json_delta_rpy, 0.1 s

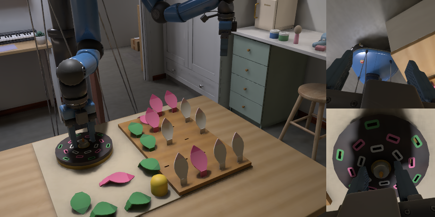R 160 -532 55, 1 -1 -100, -76 -65 0, 46. L 571 22 191, 0 0 -100, 0 -100 0, 94. Base. Camera 581 -1303 581, -18 87 -45, 98 19 -3

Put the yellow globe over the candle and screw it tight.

{"right": {"position": {"x": 7.6, "y": -4.0, "z": 7.6}, "rotation": {"roll": 0.0, "pitch": 0.0, "yaw": 2.0}, "grip": 0.69}}
